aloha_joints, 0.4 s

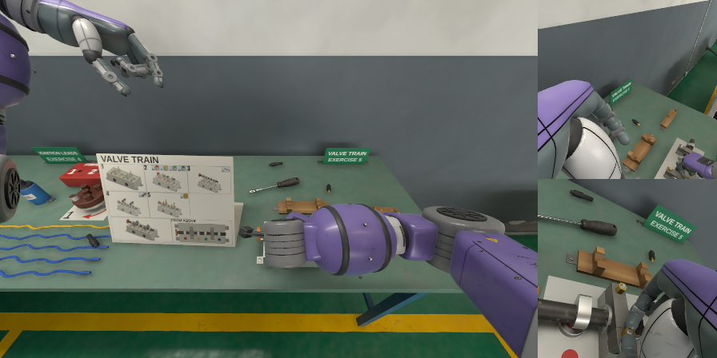R joints 72 28 -90 125 23 -113 115, 375 -63 108, 4 -1 -100, 89 -45 5, 0, tips 17 36 106, 19 56 109, 7 45 63, -11 43 55. L joints 90 41 -20 73 102 -111 13, 461 224 488, -40 -49 -77, -77 64 0, 25, tips 15 -19 125, 15 -75 125, 6 -43 74, -10 -40 66. Torso joints 513. Base. Head 0 42. Camera 117 0 575, 74 0 -67, 0 -100 0
[1.578, 0.711, -0.347, 1.269, 1.786, -1.931, 0.226, 0.26, 0.015, -0.019, 0.125, 0.015, -0.075, 0.125, 0.006, -0.043, 0.074, -0.010, -0.040, 0.066, 1.256, 0.496, -1.577, 2.188, 0.396, -1.967, 2.000, 0.00, 0.017, 0.036, 0.106, 0.019, 0.056, 0.109, 0.007, 0.045, 0.063, -0.011, 0.043, 0.055, 0.513, 0.000, 0.000, 0.000, -0.001, 0.739]

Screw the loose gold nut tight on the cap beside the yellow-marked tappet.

[1.574, 0.710, -0.348, 1.265, 1.785, -1.930, 0.222, 0.26, 0.015, -0.019, 0.125, 0.015, -0.075, 0.125, 0.006, -0.043, 0.075, -0.010, -0.040, 0.066, 1.266, 0.465, -1.578, 2.157, 0.437, -2.006, 2.051, 0.01, 0.018, 0.043, 0.102, 0.020, 0.048, 0.103, 0.007, 0.045, 0.063, -0.010, 0.043, 0.056, 0.514, 0.000, 0.000, 0.000, -0.002, 0.738]
